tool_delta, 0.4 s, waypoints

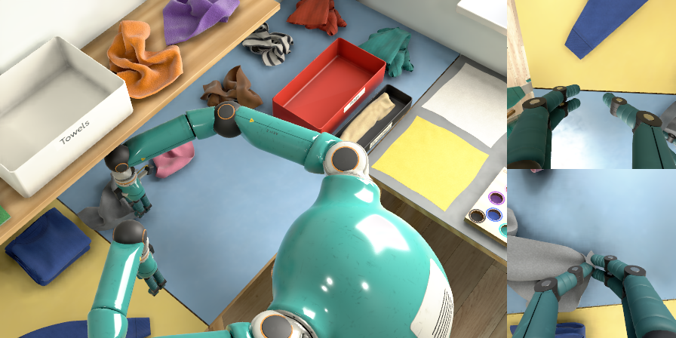R -388 1581 970, 3 100 -4, 75 -5 -66, 0, tips 0 -8 143, 12 7 145, -12 7 145. L -323 1499 709, -1 100 1, -76 -1 65, 33, tips 0 25 146, 12 -25 147, -12 -24 147. Base. Camera 1614, -3 82 57, 100 4 0

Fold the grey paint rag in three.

R501505499500500500501t500507497i500496498m500495498 L500500500500500500499t500499500i500501500m500501500 B500500500
